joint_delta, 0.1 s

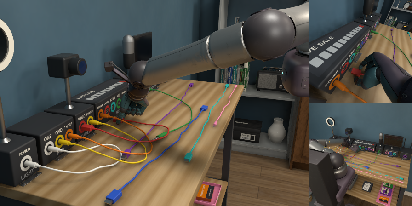R joints -66 93 -68 83 49 37 102, 630 119 815, 45 5 -89, 11 -99 0, 18, tips 15 24 125, 16 70 126, 6 44 74, -10 40 66, -22 39 59. Torso joints 729. Base. Camera 184 998 1196, 33 -89 -32, -94 -35 0

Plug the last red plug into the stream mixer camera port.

R502503501496500500502499t500501500i500500500m500500500r500500500l500500500
